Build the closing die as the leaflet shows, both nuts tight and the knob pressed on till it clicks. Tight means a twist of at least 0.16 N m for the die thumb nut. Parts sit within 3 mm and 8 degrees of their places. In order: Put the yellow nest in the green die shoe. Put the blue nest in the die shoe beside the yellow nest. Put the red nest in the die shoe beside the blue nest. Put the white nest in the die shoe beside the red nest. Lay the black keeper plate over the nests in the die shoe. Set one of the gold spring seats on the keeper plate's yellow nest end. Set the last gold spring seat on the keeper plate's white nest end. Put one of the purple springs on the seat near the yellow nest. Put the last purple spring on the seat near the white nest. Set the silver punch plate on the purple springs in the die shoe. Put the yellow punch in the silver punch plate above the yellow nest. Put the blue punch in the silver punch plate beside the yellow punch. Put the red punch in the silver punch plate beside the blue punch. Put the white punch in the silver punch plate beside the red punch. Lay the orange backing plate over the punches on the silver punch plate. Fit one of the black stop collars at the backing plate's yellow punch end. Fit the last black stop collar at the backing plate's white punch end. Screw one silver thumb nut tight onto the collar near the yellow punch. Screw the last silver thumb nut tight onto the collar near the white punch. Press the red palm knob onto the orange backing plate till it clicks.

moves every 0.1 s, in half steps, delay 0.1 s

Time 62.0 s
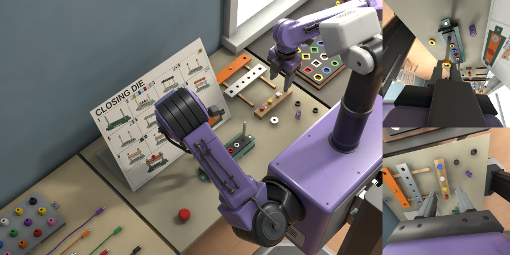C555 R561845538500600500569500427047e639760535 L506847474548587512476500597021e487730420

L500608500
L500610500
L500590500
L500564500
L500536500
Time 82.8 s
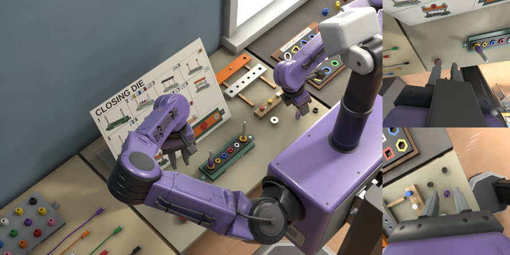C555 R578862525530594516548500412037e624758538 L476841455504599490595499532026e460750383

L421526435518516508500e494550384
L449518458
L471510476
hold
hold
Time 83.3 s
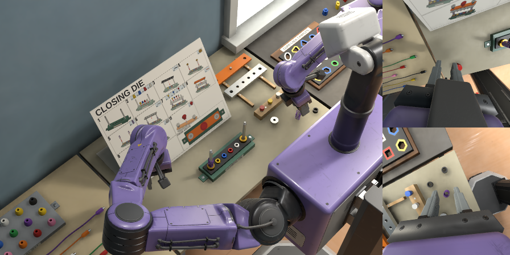C555 R578862525530594516548500412037e624758538 L464845445500600500597500524026e460757368

L498500499500500500500
hold
L500500500
R500506500
R497520501e496516505
R497536501
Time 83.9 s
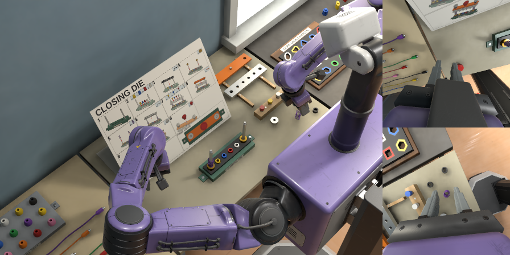C555 R578862525530594516548500412037e623759538 L463845445500600500597500524026e460757368

R496548500
R497548501
R498538499
R499524502
hold
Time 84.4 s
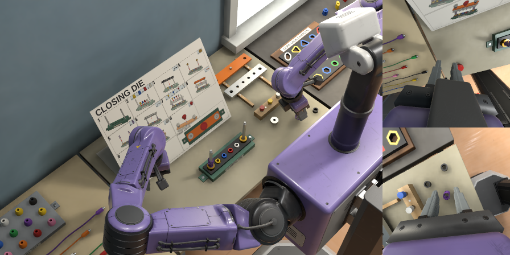C555 R578870525531594516548500412037e619763539 L463845445500600500597500524026e460757368

hold
hold
R500500500500500500463
hold
hold
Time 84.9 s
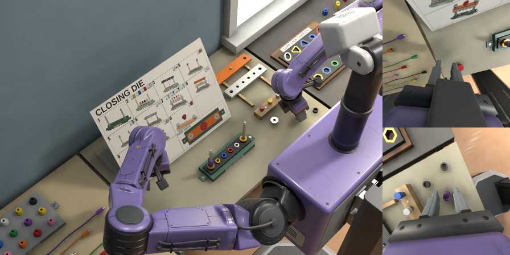C555 R578871525530594516548500412015e619763539 L463845445500600500597500524026e460757368

hold
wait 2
R500486500
R495468496
R474440484
R449416471e476452490
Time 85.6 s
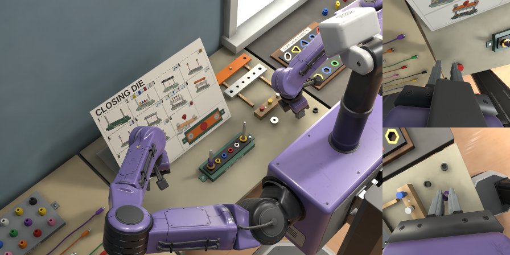C555 R577867524530594516548500412015e620761539 L463845445500600500597500524026e460757368

R417406455e439444484
R393406440e411444479
R376410430e388446471
R367414424e380448460
R364416421e383454453
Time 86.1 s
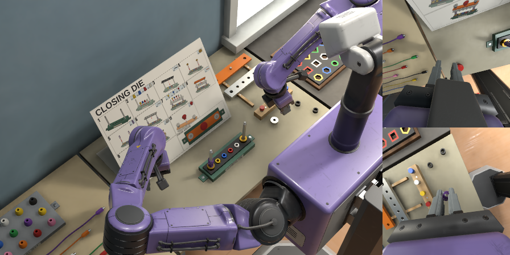C555 R558850514531594517548500412015e604751535 L463845445500600500597500524026e460757368

R366418422e388458447
R373426427e398468444
R387440435
R414468451499498502500
R445496467
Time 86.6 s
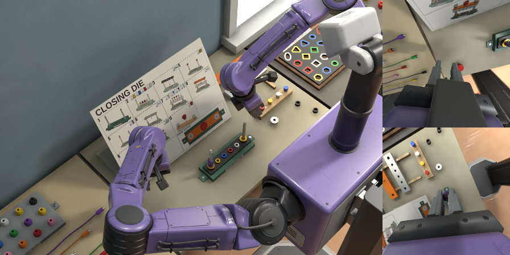C555 R535837501531594517548500412015e584745524 L463845445500600500597500524026e460757368

R472510483
R490510493499500502500
hold
hold
hold
hold
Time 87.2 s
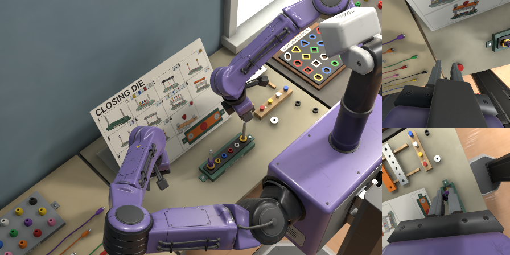C555 R531838499530594516548500412015e581746523 L463845445500600500597500524026e460757368

hold
R500504500
R498508499
R498514499
R498520499
R500528500
R500538500
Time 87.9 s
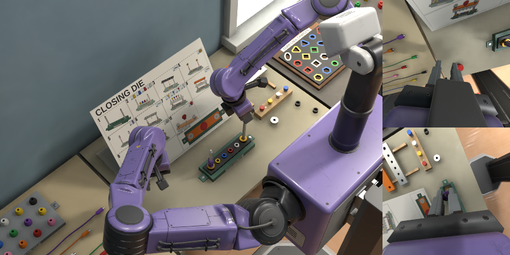C555 R531840499530594516548500412015e580747523 L463845445500600500597500524026e460757368

R500560500e482540507
R500584500e476556509
R500598500e473564508
R500598500e471564502
R501580498
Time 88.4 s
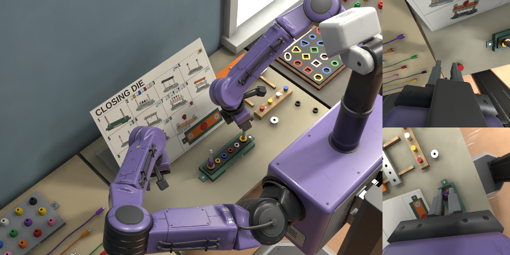C555 R531853499530594516548500412015e575756524 L463845445500600500597500524026e460757368

R501556498
hold
hold
hold
R500504500
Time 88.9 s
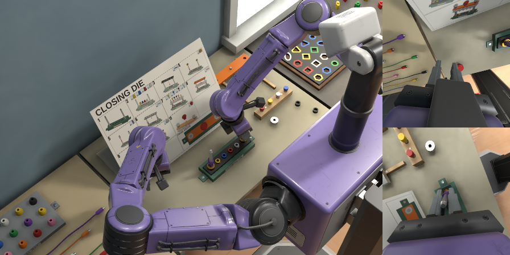C555 R531862499530594516548500412015e573760524 L463845445500600500597500524026e460757368

hold
hold
R500504500500500500511
hold
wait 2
R502492501
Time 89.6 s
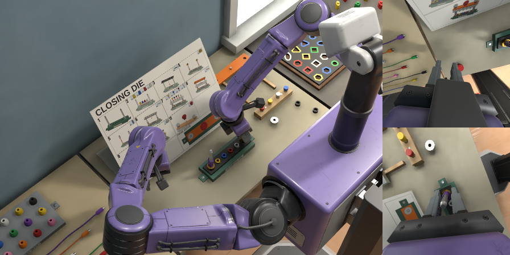C555 R531863499530594516548500412026e573761524 L463845445500600500597500524026e460757368

R505480502499500502500
R519472512498498504500
R541470527495494507500e560472533
R555476553493490510524e591480551
R559488580488486517500e622496565
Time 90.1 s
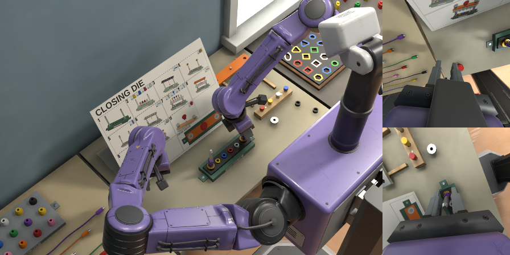C555 R534859501528595516550500413026e580757527 L463845445500600500597500524026e460757368

R547496612487482520500e637516567
R527502637487480520500e638526558
R509504654488482519500e622534545
R496504664488484519500e596542531
R488504667488484517500e575542522
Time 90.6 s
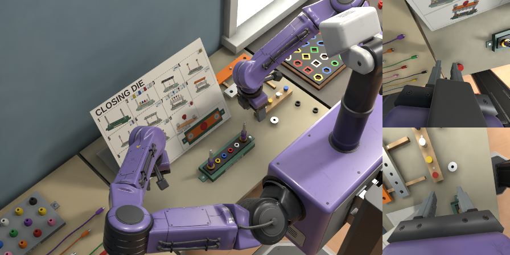C555 R541858523514599510559499419050e604761538 L463845445500600500597500524026e460757368

R483504667488484517500e554542515
R481506662488484517500e535544511
R483508654489484515500
R484514626490488513500
R487522588493490510500
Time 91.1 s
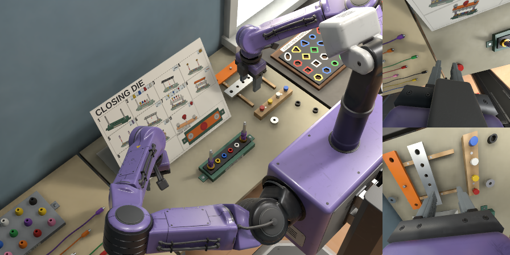C555 R538859554504600502567499426050e611769540 L463845445500600500597500524026e460757368

R492524549
R495518522
hold
hold
hold
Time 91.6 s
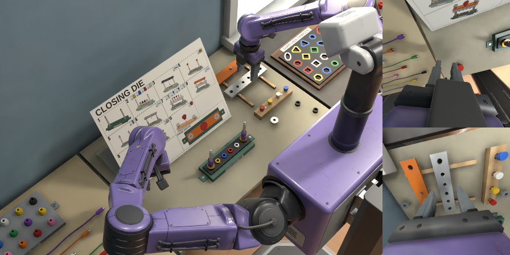C555 R536863563500600500569500428050e609772540 L463845445500600500597500524026e460757368

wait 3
R498514499
R496528498
R496546498
R496556498
R498548499
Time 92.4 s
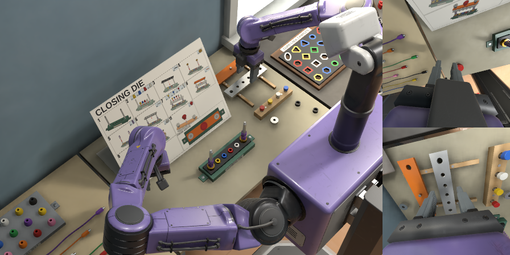C555 R536867562500600500569500428050e607775540 L463845445500600500597500524026e460757368

R500534500
R500518500
R500508500
hold
R500500500500500500460
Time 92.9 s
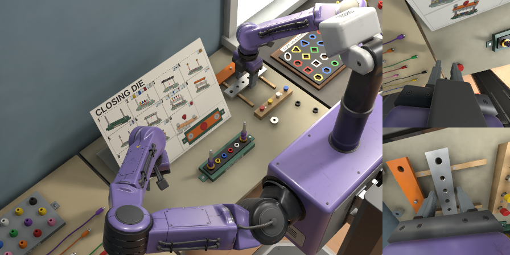C555 R536872562500600500569500428050e606777540 L463845445500600500597500524026e460757368

R500500500500500500460
R500500500500500500463
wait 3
R500484500e508498501
R499462497e514488502
R500424489e525464502
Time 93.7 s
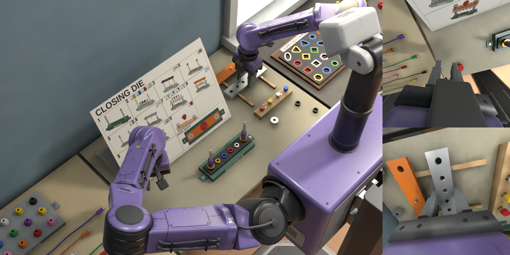C555 R536871562500600500569500428038e606777540 L463845445500600500597500524026e460757368

R500388474e534446502
R502370442
R502368407
R502390372
R499416347e519442491
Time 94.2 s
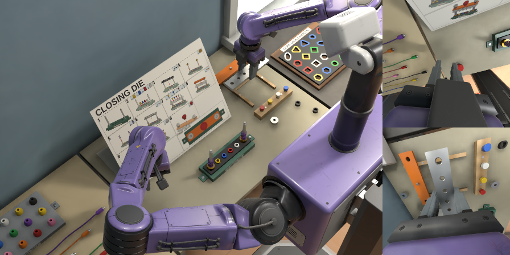C555 R536850551499600500569501428038e614765540 L463845445500600500597500524026e460757368

R491442330e498452490
R482458322e473458488
R467468322e442458483
R455474323e416458476
R441480326e394462469
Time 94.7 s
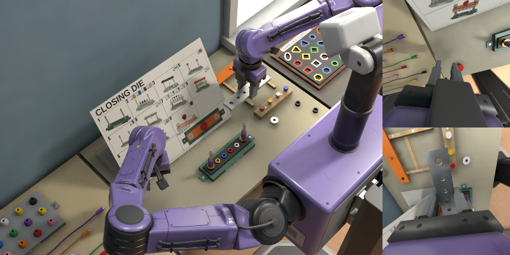C555 R532841519500600500569500428038e608756537 L463845445500600500597500524026e460757368

R433484329e379466458
R429490338e377476452
R433498355e383486449
R450512391
R468524429
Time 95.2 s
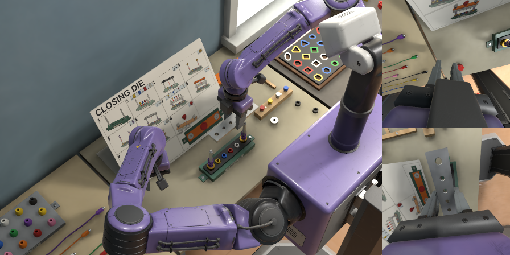C555 R519840491501600501569500428038e586751529 L463845445500600500597500524026e460757368

R484524462
hold
hold
hold
hold
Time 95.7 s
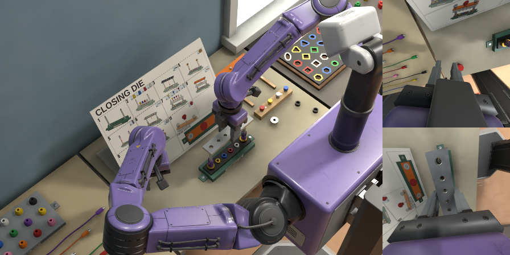C555 R517843486500600500569500428038e582753527 L463845445500600500597500524026e460757368

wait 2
R500502500500502500500
R498506499
R498512499
R498518499
R500526500
R500534500
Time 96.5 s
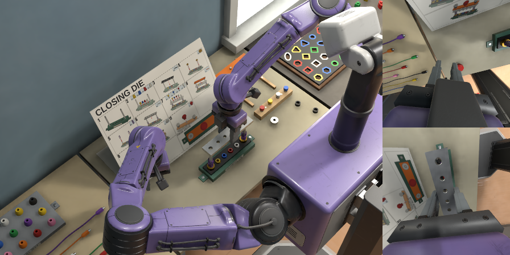C555 R517845486500600500569500427038e581754527 L463845445500600500597500524026e460757368

R500550500e489532504
R500560500
R500562500
R498544499
R500526500
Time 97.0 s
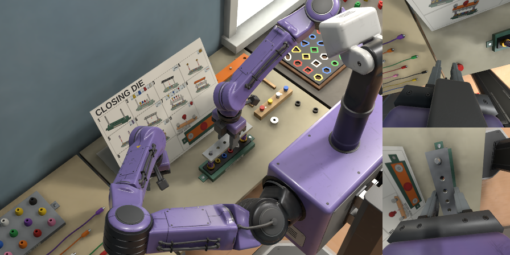C555 R517854486500600500569500427038e578760527 L463845445500600500597500524026e460757368

hold
hold
hold
R500502500499500502510
R500502500499500502509
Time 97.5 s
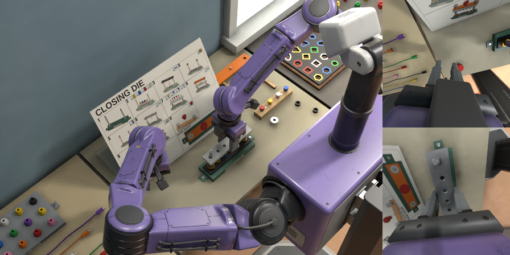C555 R517857486500600500569500427042e578760527 L463845445500600500597500524026e460757368

R500498500
R500486500500500500500
R502468501
R510436511
R523410523e553450514
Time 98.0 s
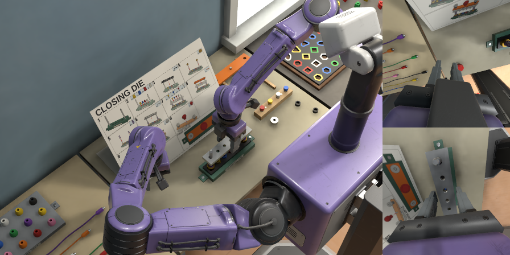C555 R517854486500600500569500427047e579758527 L463845445500600500597500524026e460757368

R548402550e587450530
R572414575500500500489e616460540
R590446603e635482546
R600482620e644506546
R601516629e642528540
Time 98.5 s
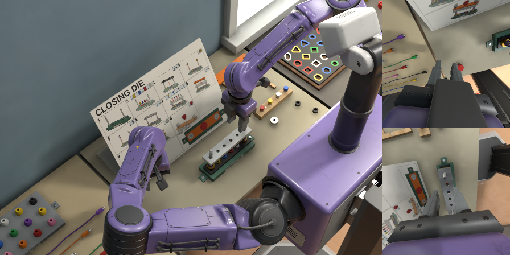C555 R527839498499600500569501427036e599751534 L463845445500600500597500524026e460757368

R599538633e637540532
R597552632e626552522
R595562631e616556514
R590566624e606556507
R582568612
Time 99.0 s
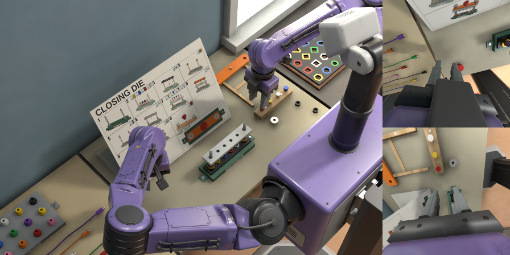C555 R545846522499600499569500427036e624760539 L463845445500600500597500524026e460757368

R560562583
R538552552
R519536526
hold
hold
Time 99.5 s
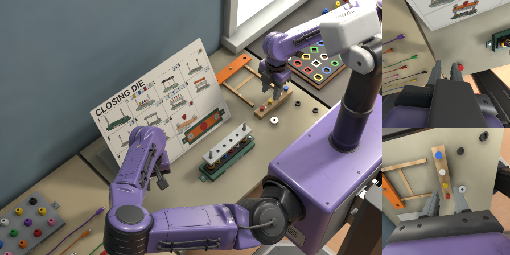C555 R555857535500600500569500427036e631766539 L463845445500600500597500524026e460757368

hold
hold
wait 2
R499514502
R499530502
R499548502
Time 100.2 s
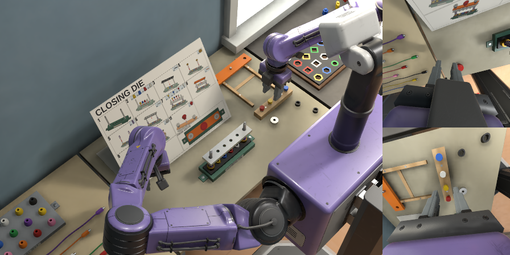C555 R555858536500600500569500427036e630766539 L463845445500600500597500524026e460757368

R500556500
R500548500
R500534500
R500518500
hold
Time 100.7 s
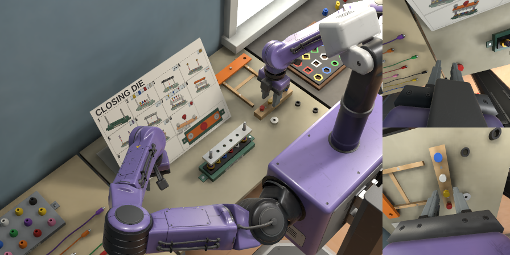C555 R555866536500600500569500427036e627769540 L463845445500600500597500524026e460757368

hold
R500500500500498500464
hold
hold
R500500500500500500500
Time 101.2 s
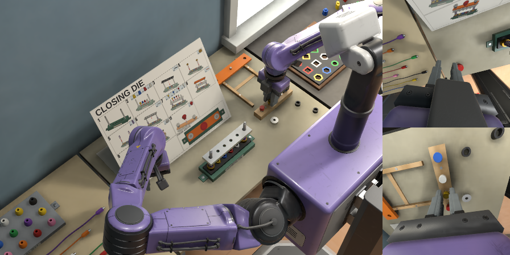C555 R555867536500600500569500428014e627769540 L463845445500600500597500524026e460757368

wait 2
R500486500
R500466500e512492497
R495432496e522480494
R483406488e514466493
R453392473e480456496
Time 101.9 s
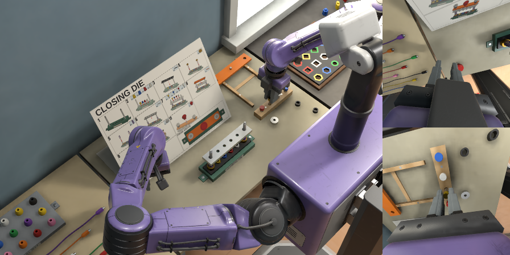C555 R554860536499600500569500428014e629767539 L463845445500600500597500524026e460757368

R422398453e440448498
R395418430e399450497
R380438410e375454491
R380456391e361462483
R386468376e363464473
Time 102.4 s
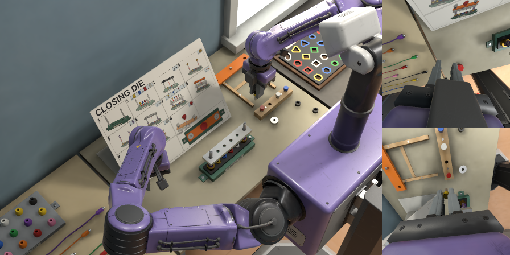C555 R536844523500600500569500428014e612757538 L463845445500600500597500524026e460757368

R396476363e367472466
R407482354e371474456
R414484347e375478447
R421488345e379482438
R431498354e387492435
